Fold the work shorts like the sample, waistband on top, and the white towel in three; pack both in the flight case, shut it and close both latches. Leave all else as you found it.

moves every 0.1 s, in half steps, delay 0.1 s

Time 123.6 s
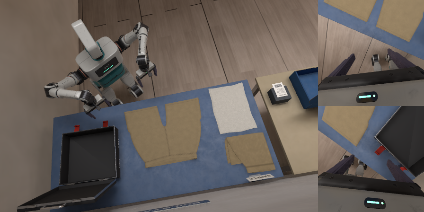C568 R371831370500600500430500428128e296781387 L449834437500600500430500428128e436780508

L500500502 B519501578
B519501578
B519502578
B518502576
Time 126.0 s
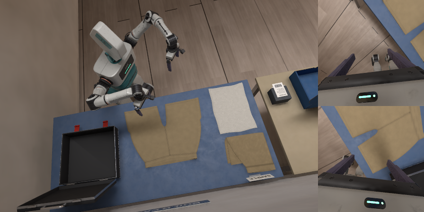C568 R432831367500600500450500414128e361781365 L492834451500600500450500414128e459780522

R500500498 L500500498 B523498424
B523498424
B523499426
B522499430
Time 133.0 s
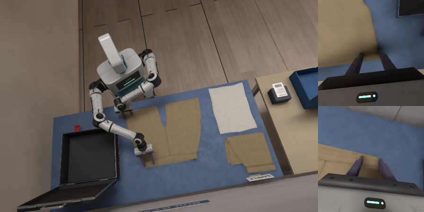C568 R437888281514582444403500475059e361815347 L390890382500600500401500483061e456808416

L500506500500500500509
hold
hold
hold
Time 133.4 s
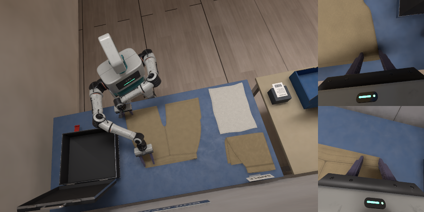C568 R437888281515582444403500475059e360815347 L390890382501600500401501483058e455808416

hold
hold
hold
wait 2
R498506498502500502493 L500506500500500502492
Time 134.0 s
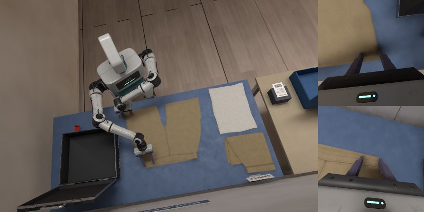C568 R437888281515582444403500475059e360815347 L390890382501600500401501483060e455808416

hold
L500504500
R498506500500500502504
hold
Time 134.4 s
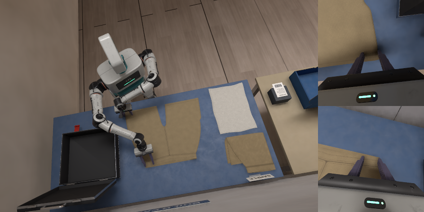C568 R437888281515582444403500475053e360815347 L390890382500600500401500483052e455808416

hold
R500506500500500500494 L500504500500500500495
R502506500 L504504500
R504506501500500502490 L504504501500500502493
R506506501 L506504501
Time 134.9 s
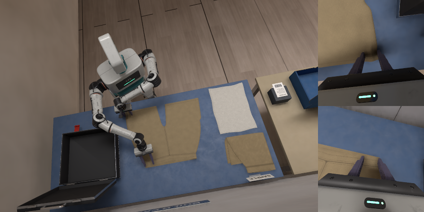C568 R437888281515582444403500475053e361815347 L391890382501600500401501483041e456808416

R506506501500500502490 L506504501500500502495
R506506501 L506504501
R506506501502500500494 L506504501500500500494
R506506501 L506504501
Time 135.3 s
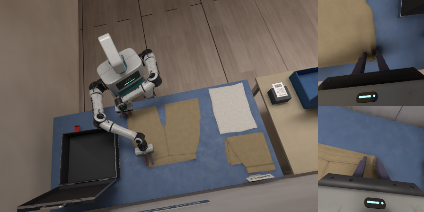C568 R439888281514582444403500475030e362816348 L392890382500600500401500483030e457808416

R506506501500500500494 L506504501502500500494
R508506503 L508504501
R506506501500500502494 L506504501500500500494
R506506501 L508504501
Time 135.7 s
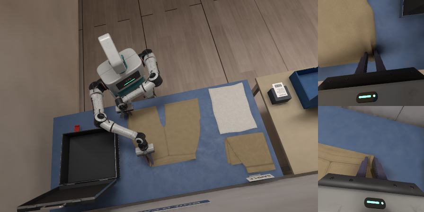C568 R440888282515582444403500475018e363816348 L393890382500600500401500483019e458808417

R506506501500500500494 L506504501500500500494
R508506501 L506504503
R506506501502500500494 L506504503502500502493
R506506503502500500494 L508504501502500502493
